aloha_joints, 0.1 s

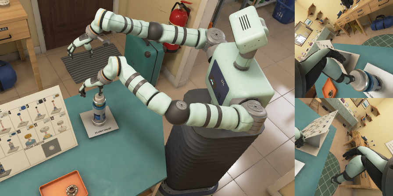R joints 92 29 -32 47 77 -103 56, 695 -149 307, 0 0 -100, 100 4 0, 68, tips 13 -1 105, 18 79 105, 4 80 105. L joints 100 23 -72 55 90 -85 79, 654 -7 222, -1 0 -100, -100 3 1, 52, tips 12 -7 104, 18 -71 105, 4 -71 105. Torso joints 282. Base. Camera 667 737 1105, -21 -61 -76, -98 16 15
[1.749, 0.401, -1.257, 0.958, 1.572, -1.487, 1.376, 0.64, 0.012, -0.007, 0.104, 0.018, -0.071, 0.105, 0.004, -0.071, 0.105, 1.610, 0.507, -0.564, 0.829, 1.339, -1.799, 0.970, 0.84, 0.013, -0.001, 0.105, 0.018, 0.079, 0.105, 0.004, 0.080, 0.105, 0.282, 0.000, 0.000, 0.000]

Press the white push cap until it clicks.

[1.732, 0.399, -1.265, 0.965, 1.547, -1.466, 1.382, 0.65, 0.012, -0.006, 0.104, 0.017, -0.071, 0.105, 0.004, -0.072, 0.105, 1.611, 0.506, -0.564, 0.828, 1.339, -1.798, 0.969, 0.84, 0.013, -0.001, 0.105, 0.018, 0.079, 0.105, 0.004, 0.080, 0.105, 0.282, 0.000, 0.000, 0.000]
